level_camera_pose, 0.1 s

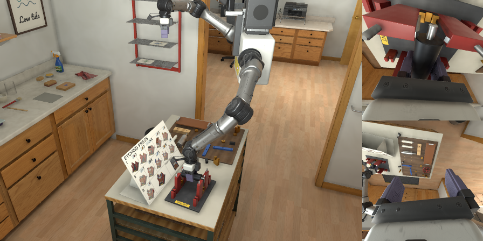R -95 496 1936, 0 100 0, 5 0 100, 94. L 68 1087 1268, 7 100 -3, 43 0 91, 40. Base. Camera 1195, 0 50 86, 100 -1 0
R476624734500600500505500600094 L517772567507600497543500591040 B500500500

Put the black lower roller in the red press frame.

L517778567504600498543500591030
